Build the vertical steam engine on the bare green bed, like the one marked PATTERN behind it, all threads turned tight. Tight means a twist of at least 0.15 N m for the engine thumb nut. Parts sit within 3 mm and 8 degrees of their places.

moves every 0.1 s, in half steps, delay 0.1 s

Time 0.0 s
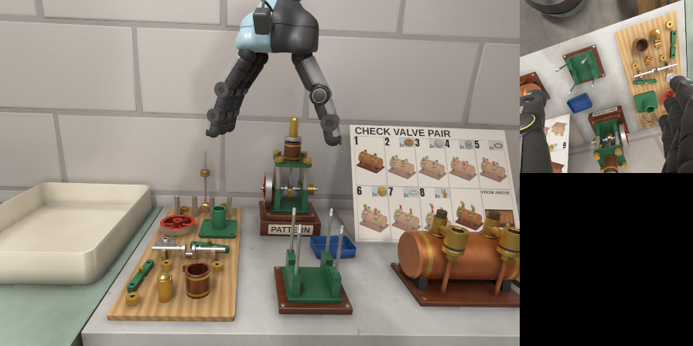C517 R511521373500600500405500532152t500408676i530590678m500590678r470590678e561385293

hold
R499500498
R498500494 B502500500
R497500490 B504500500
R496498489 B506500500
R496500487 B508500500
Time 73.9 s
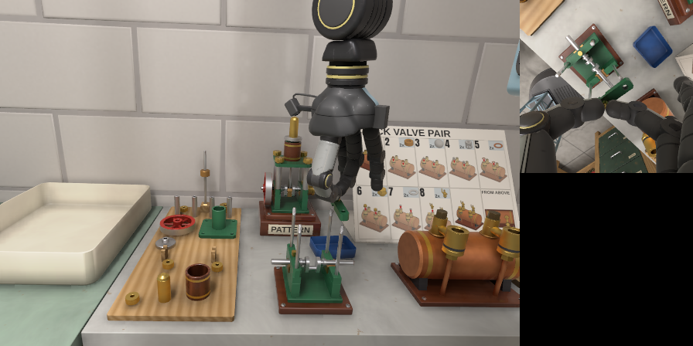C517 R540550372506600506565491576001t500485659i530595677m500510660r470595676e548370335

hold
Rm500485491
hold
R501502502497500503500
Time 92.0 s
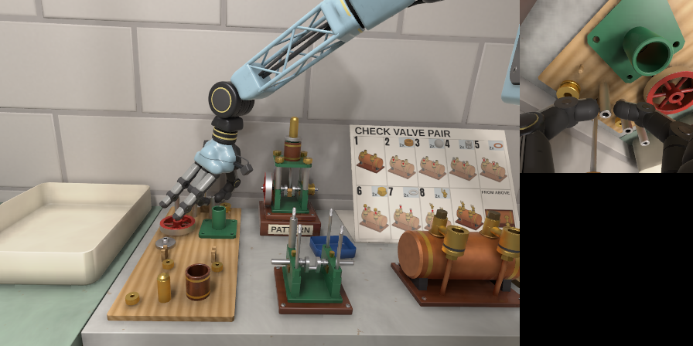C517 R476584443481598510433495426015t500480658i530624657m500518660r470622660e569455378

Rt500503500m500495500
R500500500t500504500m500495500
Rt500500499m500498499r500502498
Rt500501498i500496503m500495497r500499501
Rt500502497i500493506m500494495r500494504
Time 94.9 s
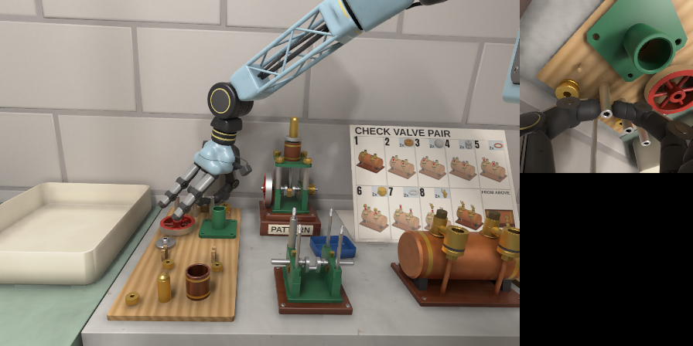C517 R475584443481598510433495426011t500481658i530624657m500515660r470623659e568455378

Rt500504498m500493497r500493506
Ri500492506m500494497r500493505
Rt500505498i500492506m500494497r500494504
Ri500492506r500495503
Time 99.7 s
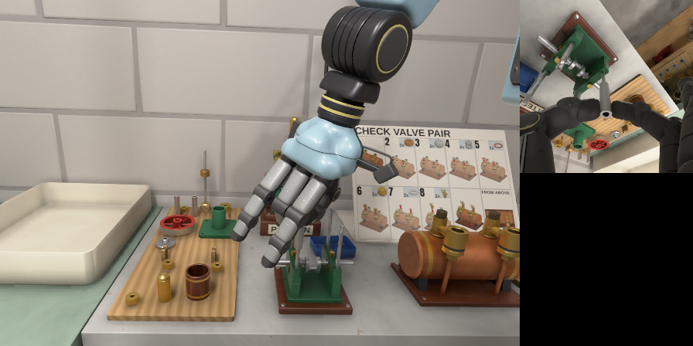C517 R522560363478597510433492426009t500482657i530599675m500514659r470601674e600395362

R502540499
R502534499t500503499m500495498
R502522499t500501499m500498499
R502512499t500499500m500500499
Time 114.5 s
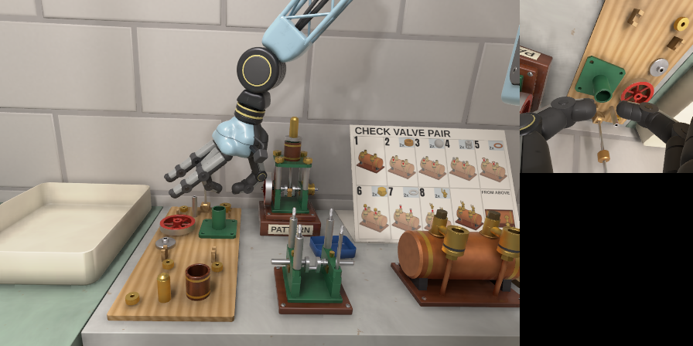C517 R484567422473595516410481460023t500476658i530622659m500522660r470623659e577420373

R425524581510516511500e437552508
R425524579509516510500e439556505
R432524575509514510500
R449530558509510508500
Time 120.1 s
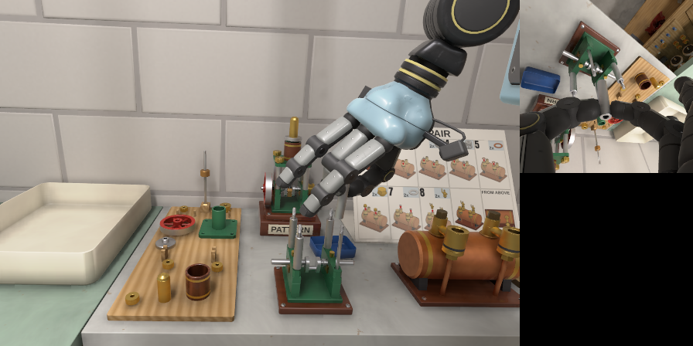C517 R538545364461591515422476441008t500481657i530595676m500513659r470595676e563367337

hold
hold
hold
hold
R502502499501502497500
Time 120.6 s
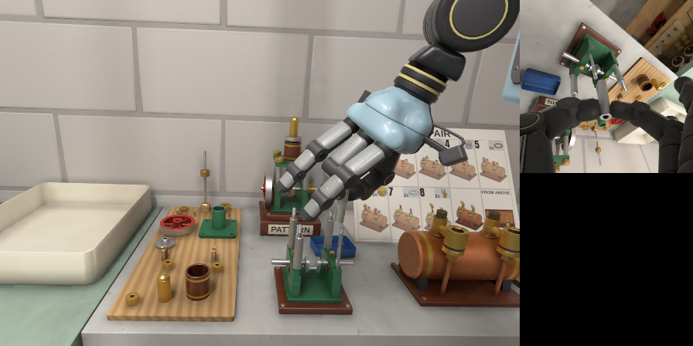C517 R538545364461591516422477442008t500481657i530595676m500513659r470595676e563368338

R501504497508504493500
R501508497511506490500
R502510499511506490500
R504510501508506491500
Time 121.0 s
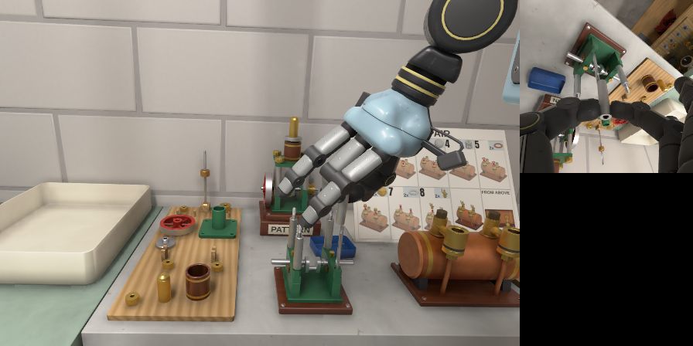C517 R539547364467592522419484443008t500481657i530595676m500513659r470595676e553369335

R504508501
R500510500
R500512500502500499500
R500510500
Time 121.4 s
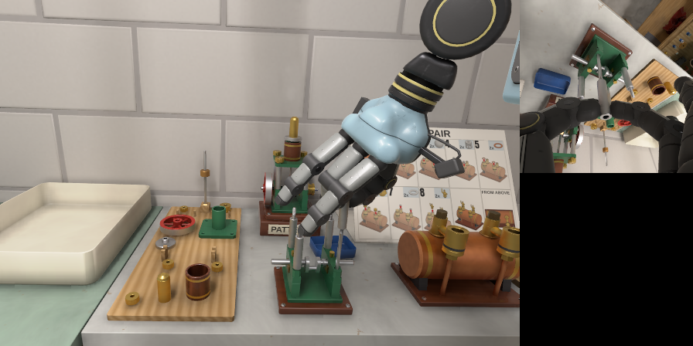C517 R539549364469592525418487444008t500481657i530595676m500513660r470595676e548371335

hold
hold
hold
R500500500m500494498r500499500
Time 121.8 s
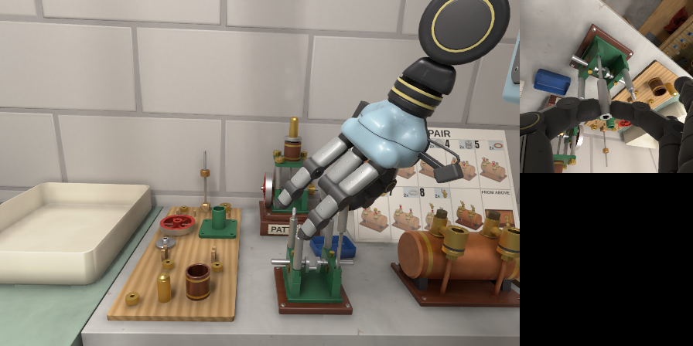C517 R539550364469592525418488444008t500481657i530595676m500513660r470595676e547372336

R500506500
R502522499
R502536499
R500544500
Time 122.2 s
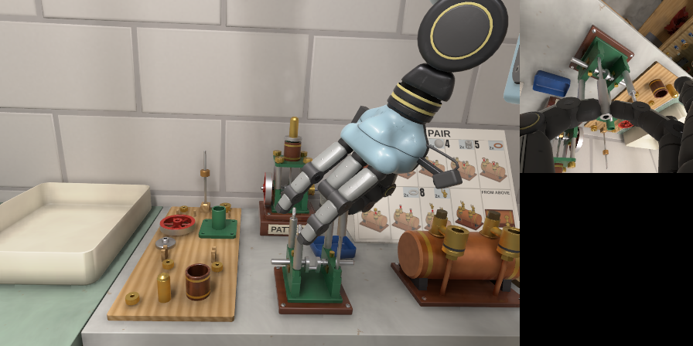C517 R539554364469592525418487444009t500481657i530595676m500513660r470594676e545376339

R500544500
R500542500
R500542500
R500540500
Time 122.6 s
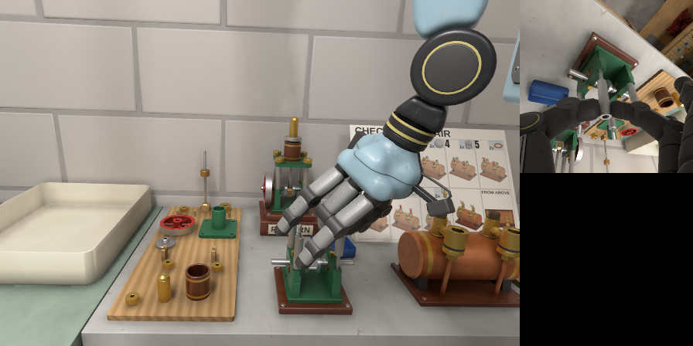C517 R539563364469592525418487444008t500481657i530595676m500513660r470594676e540385345

R500534500t500504498m500496498
R500520500t500501500m500499500
R500510500t500499500m500501500
hold
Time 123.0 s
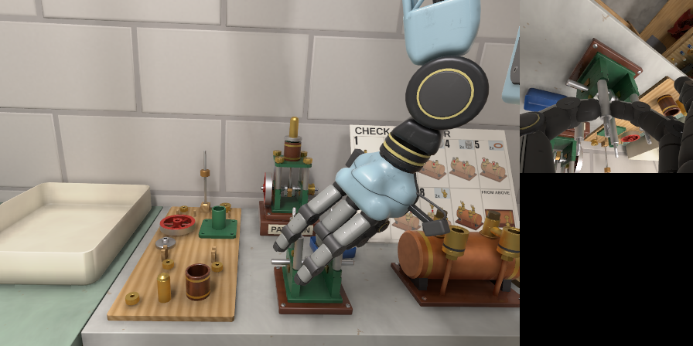C517 R539568364469592525418487444010t500481657i530595676m500514660r470594676e538391348

Rt500498500m500501500
hold
Rt500496500i500502499m500504500r500502499
Rt500495500m500504500
Rt500497500i500510495m500505499r500510495
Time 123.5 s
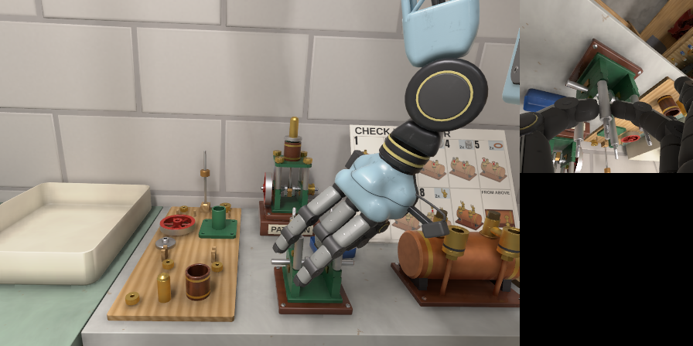C517 R539568364469592525418488444015t500478657i530596676m500517660r470595676e538391348

Rt500500501i500518490m500503500r500519490
Ri500520488m500502500r500518490
R500498500i500517488r500515490
R500496500i500511491r500512491
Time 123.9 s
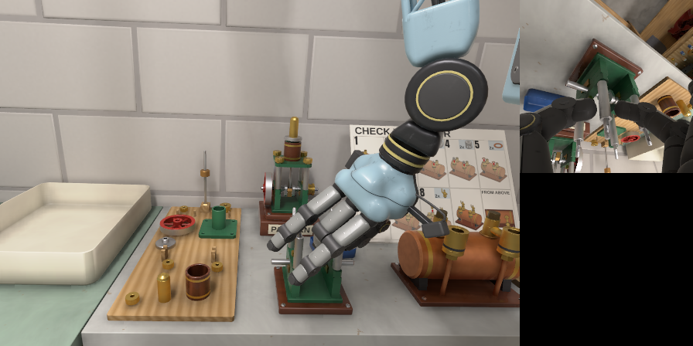C517 R539568364469592525418488444020t500477658i530615665m500520660r470613666e538391348

Ri500507494r500509493
hold
R500498500r500502498
R500488500i500501499
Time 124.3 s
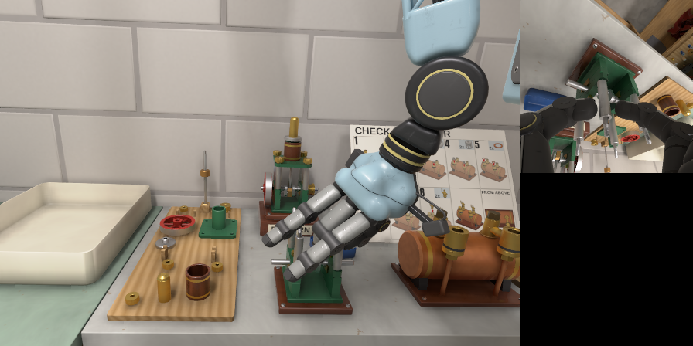C517 R539568364469592525418488444020t500477658i530624658m500520660r470624658e538390347

R500458500
R494434506t500498500m500502500r500503498
R476430524495500497500t500494500m500506500
R455444548492500494500t500491500m500509500r500502498
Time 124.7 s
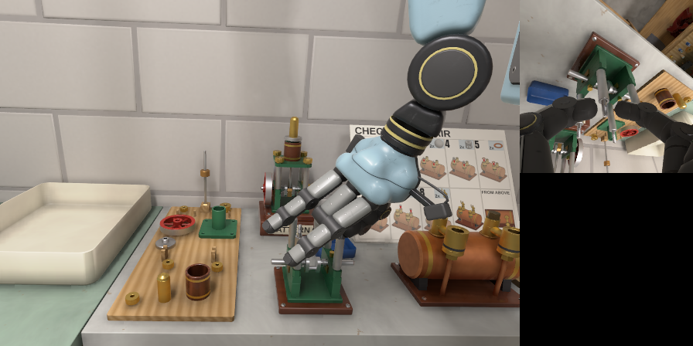C517 R538558365469592525418488444022t500476658i530624657m500522660r470623658e544378341

R435468571489500491500t500489501m500510500
R430488575488500489500
R441496565491500490500t500495500m500504500e548506526
R455498550494500494500t500498499e555514533
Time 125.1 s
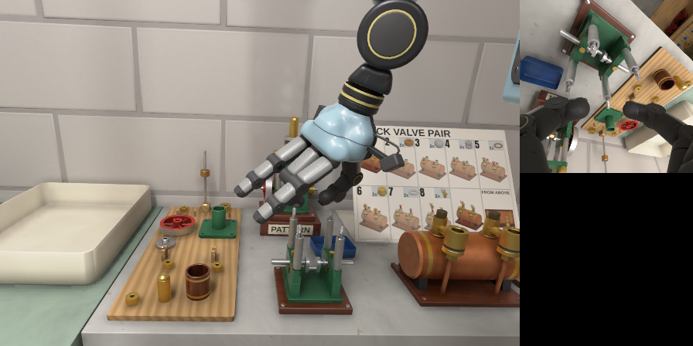C517 R525553379475595518417489445043t500466659i530624657m500532660r470625656e554374341

R461498542496500495500
R462498546494500496500e584530551
R451498558492500494500e583544557
R437496566489500493500e567558558
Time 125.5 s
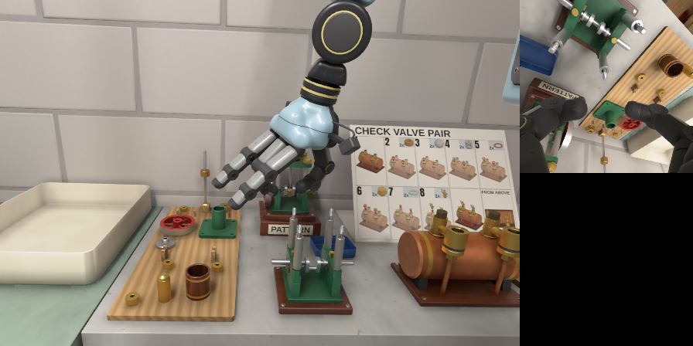C517 R517552388480597514417491446045t500465658i530624657m500533660r470625657e569380351

R425496574489500493500e544570557
R421496580489502491500e517576553
R422496584491502490500
R420496585491500490500
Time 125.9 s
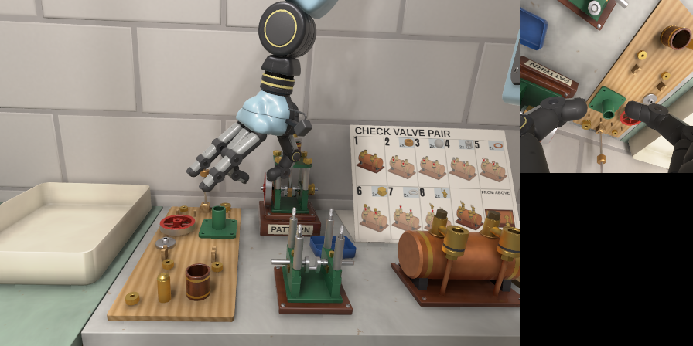C517 R501552404487599506416492447045t500465658i530624657m500533660r470625657e573396362

R421500582491500490500
R425508579491502490500
R442534561493500492500
R465566536496500495500
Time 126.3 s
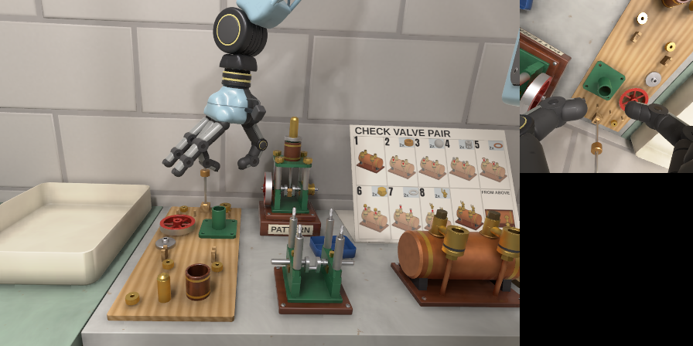C517 R486553421494600498415494448045t500465658i530624657m500533660r470625657e563415369

R486586515
R497588505
R503576501
R502560499
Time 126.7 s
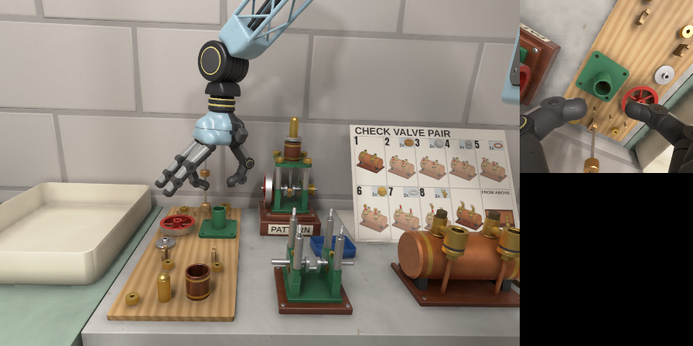C517 R483570424496600496415495448045t500465658i530624657m500533660r470625657e557429372

R502534499
hold
R500500500
hold
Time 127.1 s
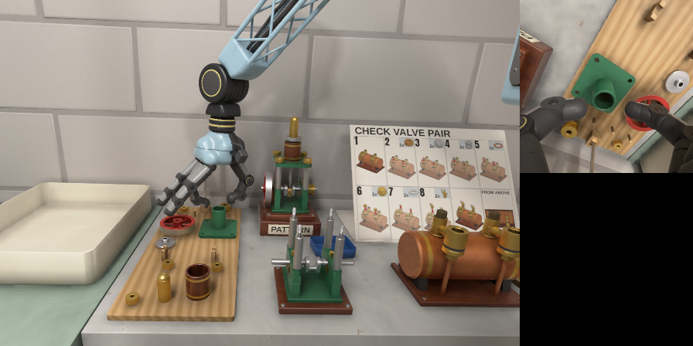C517 R483576424496600497415495448045t500465658i530624657m500533660r470625657e557432373

hold
R501512502
R501530502t500499500m500499500
R500538500t500502500m500495500
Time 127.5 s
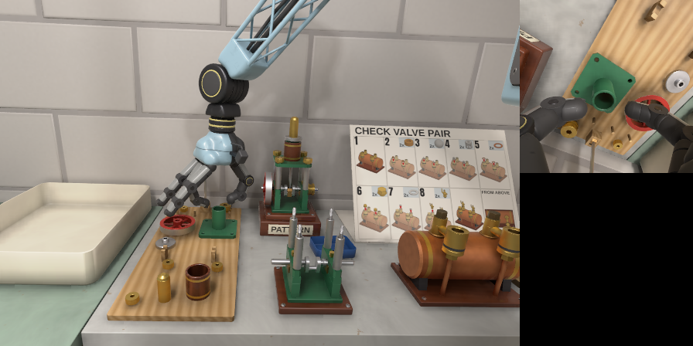C517 R483578424496600497415495448045t500465658i530624657m500533660r470625657e556434373

R500534500t500506500m500492500
R502520499t500509500m500490500
Rt500511500m500489500
Rt500504500
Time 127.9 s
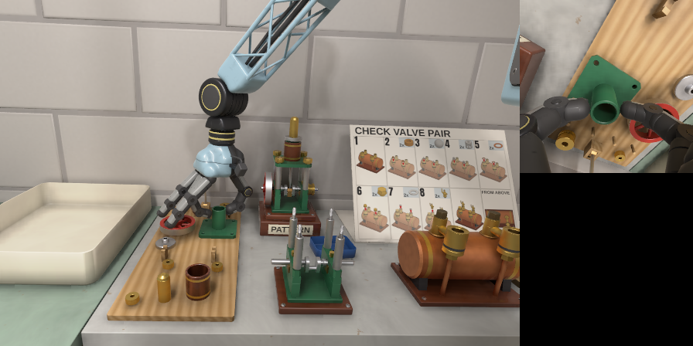C517 R483584424496600497415495448030t500471658i530624657m500524660r470625657e555438373

Rt500502498i500498502m500492495r500497503
Rt500509494i500495505m500482488r500493506
Rt500516491i500493506m500474482r500493506
Rt500515492i500492506m500475485r500492506
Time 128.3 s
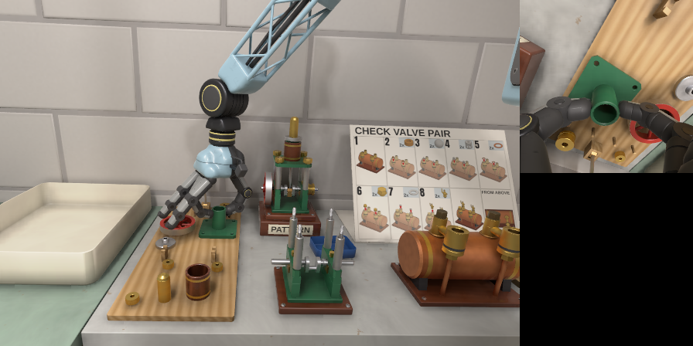C517 R483584424496600497415495448027t500472657i530622660m500522659r470621661e555438373

Rt500517492i500492506m500473485r500492506
Ri500492506r500492506
Ri500492505r500492505
Ri500492505r500492505
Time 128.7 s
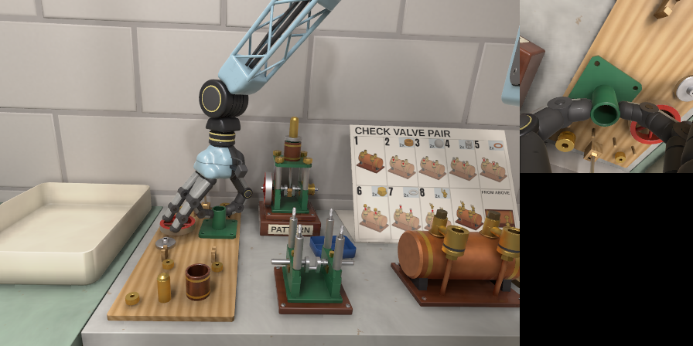C517 R483584424496600498415495448027t500472657i530612667m500522659r470611668e555438373

Ri500492505r500492505
Ri500492505r500492505
R500496500i500493504
hold
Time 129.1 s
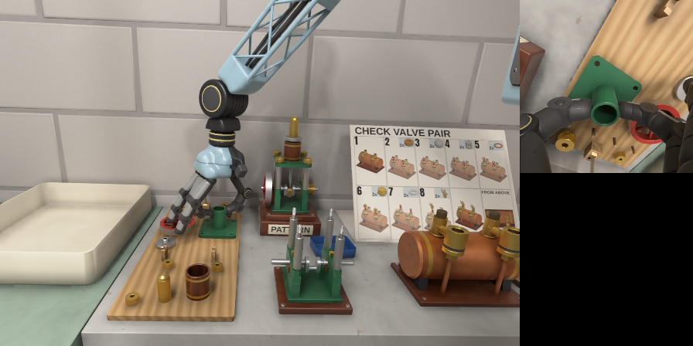C517 R483584424496600497415495448027t500472657i530602674m500522659r470601674e555438373

hold
R502464499i500498501
R502430499e518452496
R500404500e523436493
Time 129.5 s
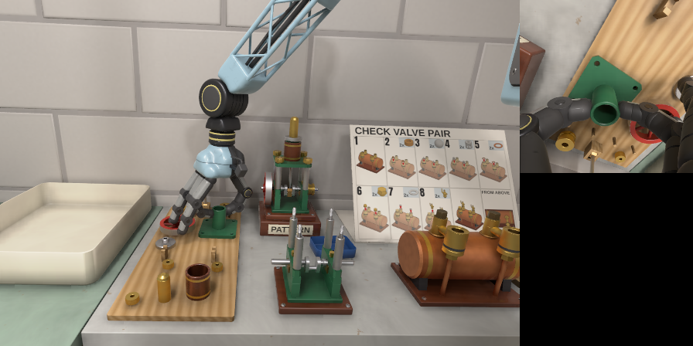C517 R483580424496600497415495448027t500472657i530598675m500522660r470599675e556433373

R503398497
R508398491
R517404482
R535418459
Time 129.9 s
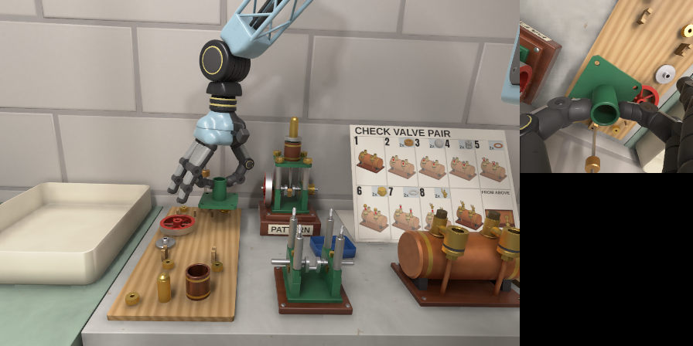C517 R484560423495600498415495448027t500472657i530598675m500522660r470599675e562417370

R554434441
R568454425
R577468419
R578474416
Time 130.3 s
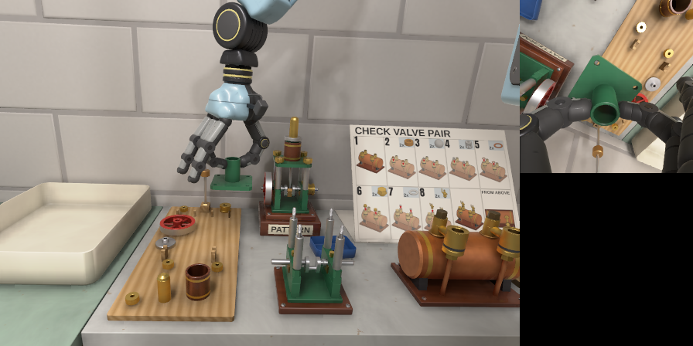C517 R495548411495600498415495448027t500472657i530598675m500522660r470599675e571399364

R577474414
R577472414
R577472414e544438461
R578472416e541440457
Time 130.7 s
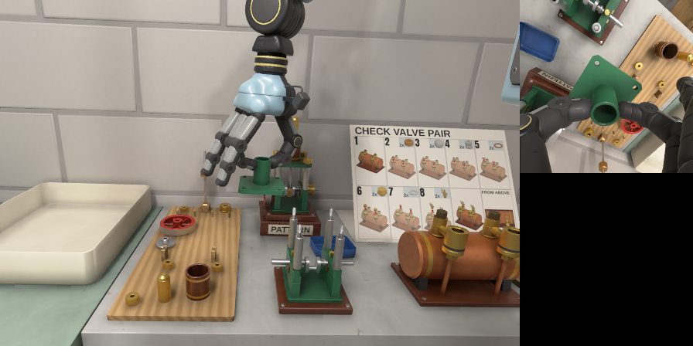C517 R511543393495600498415495448027t500472657i530598675m500522660r470599675e580384355

R578476416e536442455
R573484420e529452459
R563498429e517466469
R542520455e499492492
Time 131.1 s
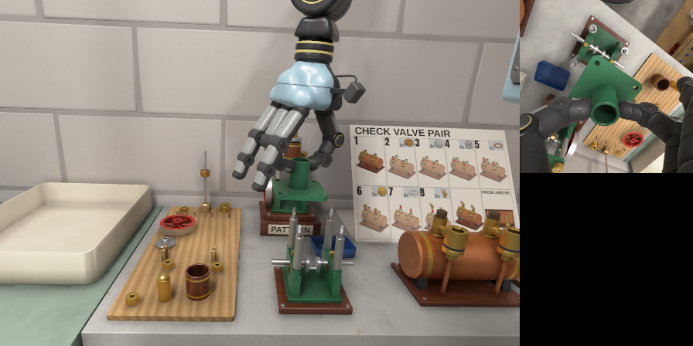C517 R527540376495600498415495448027t500472657i530598675m500522660r470599675e586373346

R519536479e487516513
R504528494e488520516
R500510500499500498500e494510508
hold
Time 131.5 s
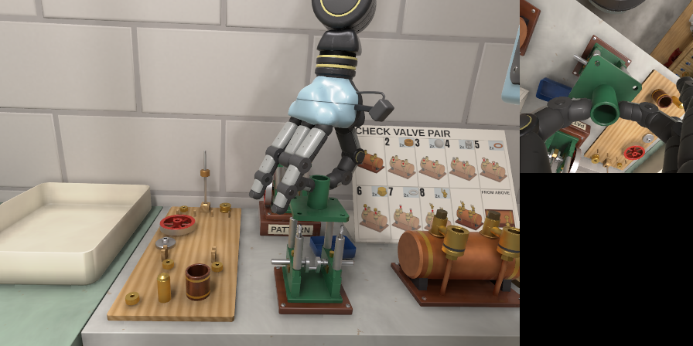C517 R530546372495600497415495448027t500472657i530598675m500522660r470599675e584375348

hold
hold
hold
hold
